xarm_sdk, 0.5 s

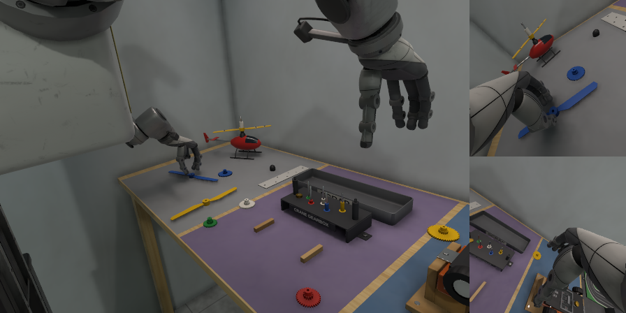R 483 -213 273, 0 0 -100, 100 0 0, 104, tips 9 -10 133, 25 112 135, 7 113 135, -11 113 131. L 417 471 33, 0 0 -100, -94 -35 0, 30, tips 15 -30 133, 25 -77 135, 7 -75 134, -11 -43 69. Base. Camera 37 -474 424, 49 80 -34, 83 -55 -12
right.set_servo_cartesian([483.0, -213.3, 273.0, -179.9, 0.1, 90.0])
right.set_gripper_position(850)
right.move_thumb(8.8, -10.0, 133.1)
right.move_index(24.9, 112.2, 134.9)
right.move_middle(6.5, 112.7, 135.3)
right.move_ring(-11.4, 113.1, 131.4)
left.set_servo_cartesian([417.2, 470.6, 33.5, 179.9, 0.1, -69.6])
left.set_gripper_position(243)
left.move_thumb(15.3, -29.9, 133.1)
left.move_index(25.2, -76.7, 135.0)
left.move_middle(6.6, -74.6, 134.3)
left.move_ring(-11.0, -43.4, 69.4)
base.move(0.0, 0.0, 0.0)

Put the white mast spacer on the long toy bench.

right.set_servo_cartesian([482.6, -213.8, 273.0, -179.9, 0.0, 90.0])
left.set_servo_cartesian([475.9, 477.1, 126.5, 179.8, 0.1, -64.5])
left.set_gripper_position(233)
left.move_thumb(15.1, -27.4, 134.7)
left.move_index(25.2, -73.7, 134.8)
left.move_middle(6.6, -72.9, 135.3)
left.move_ring(-11.0, -43.4, 71.4)
base.move(0.0, 0.2, 0.0)
